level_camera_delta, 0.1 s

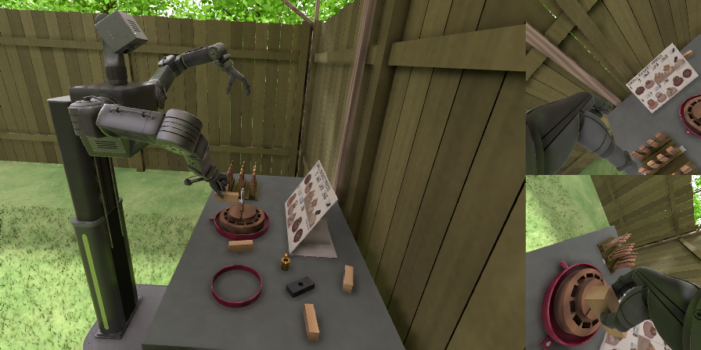R -140 519 999, 43 90 1, -1 0 100, 24, tips 13 20 104, 20 57 105, 6 57 105, -8 34 48, -18 34 44. L -113 155 1358, 0 100 0, -100 0 2, 81, tips 13 10 103, 18 -89 104, 3 -90 105, -11 -90 102, -24 -88 86. Base. Camera 715, 2 39 92, 100 -5 0

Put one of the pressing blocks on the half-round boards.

R525468549500502499486t501511497i499494499m500494498r499501499l500500500 L500500500 B500500500
